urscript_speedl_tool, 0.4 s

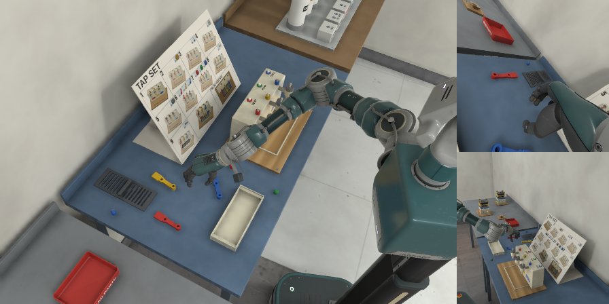R -18 1169 732, -15 99 -1, -98 -15 -10, 42, tips 15 21 124, 23 79 126, 6 77 125, -10 40 66, -22 39 60. Base. Camera 2042, 5 80 59, 100 -7 0

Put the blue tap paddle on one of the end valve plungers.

speedl(in_tool([0.046, -0.130, 0.007, 0.30, 0.06, -0.84]), a=5)
rq_move(175)
set_thumb([0.000, 0.003, 0.000])
set_index([0.000, -0.009, -0.002])
set_middle([0.000, -0.008, 0.000])
set_ring([0.000, 0.000, 0.000])
set_little([0.000, 0.000, 0.000])
set_base([0.000, 0.000, 0.000])
